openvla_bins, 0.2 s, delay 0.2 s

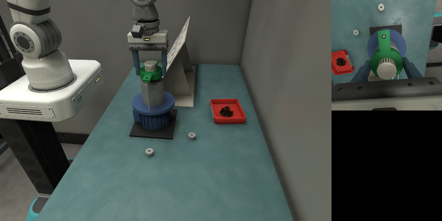R -47 -125 672, 4 82 57, -99 -5 13, 73. Base. Camera 491, -3 -82 -57

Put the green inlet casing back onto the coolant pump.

128 133 132 128 128 128 147 128 128 128
